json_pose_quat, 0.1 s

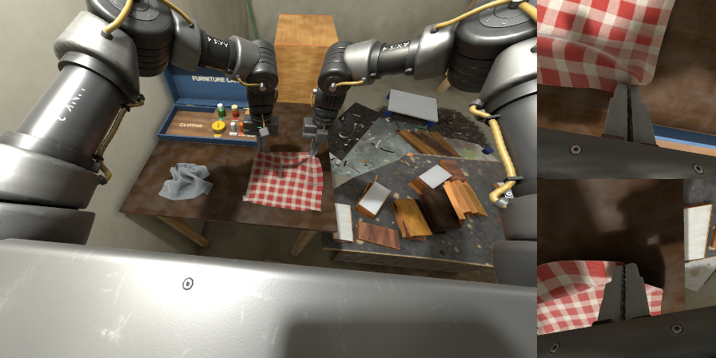R 557 -121 93, -9 0 -100, -1 -100 0, 2. L 558 68 91, -9 0 -100, 1 100 0, 2. Head 5 58. Camera 119 6 586, 53 5 -85, 9 -100 0
{"right": {"position": [0.557, -0.121, 0.093], "rotation": [0.001, -0.999, 0.004, 0.045], "gripper": 0.002}, "left": {"position": [0.558, 0.068, 0.091], "rotation": [0.045, -0.006, -0.999, -0.001], "gripper": 0.002}, "head": [0.086, 1.014]}

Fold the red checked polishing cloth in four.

{"right": {"position": [0.573, -0.121, 0.075], "rotation": [0.002, -0.999, 0.004, 0.032], "gripper": 0.000}, "left": {"position": [0.574, 0.067, 0.073], "rotation": [0.033, -0.006, -0.999, -0.003], "gripper": 0.001}}
